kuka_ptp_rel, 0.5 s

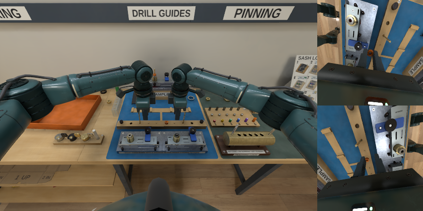R joints 78 18 -83 70 79 -90 -39, 544 -84 111, -1 0 -100, -100 -1 1, 27. L joints 84 18 -89 78 84 -88 -30, 517 57 134, 1 0 -100, 100 0 1, 17. Torso joints 461. Base. Head 0 41. Camera 113 0 547, 75 0 -66, 0 -100 0

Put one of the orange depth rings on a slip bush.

R: PTP_REL {A1 -1.86, A2 -9.50, A3 -1.73, A4 -14.13, A5 -1.20, A6 4.16, A7 -4.07}
L: PTP_REL {A1 -1.82, A2 14.80, A3 -0.14, A4 21.63, A5 -2.07, A6 0.42, A7 6.87}
L: GRIP(8.9)
